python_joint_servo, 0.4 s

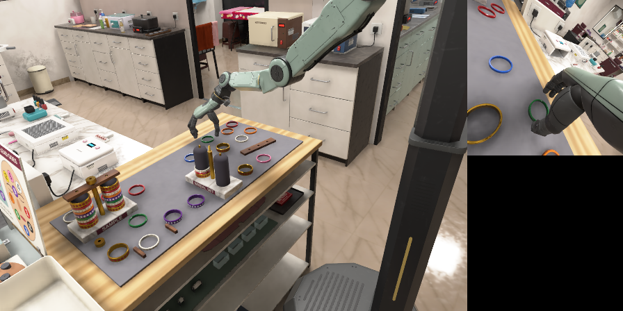R joints 19 40 38 33 -57 -63, 759 -118 44, 0 0 -100, 86 52 0, 77, tips 20 8 149, 28 104 150, 5 104 150, -16 105 146. Torso joints 773. Base. Camera -92 942 723, 48 -71 -51, -85 -52 -7
arm.servo_j([0.327, 0.697, 0.665, 0.582, -0.992, -1.103])
arm.gripper.move(0.077)
arm.move_thumb(0.020, 0.008, 0.149)
arm.move_index(0.028, 0.104, 0.150)
arm.move_middle(0.005, 0.104, 0.150)
arm.move_ring(-0.016, 0.105, 0.146)
torso.move(0.773)
base.move(0.000, 0.000, 0.000)

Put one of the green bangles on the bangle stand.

arm.servo_j([0.331, 0.728, 0.559, 0.617, -0.930, -1.162])
arm.gripper.move(0.075)
arm.move_thumb(0.020, 0.010, 0.149)
arm.move_index(0.028, 0.101, 0.150)
arm.move_middle(0.005, 0.102, 0.150)
arm.move_ring(-0.016, 0.103, 0.146)
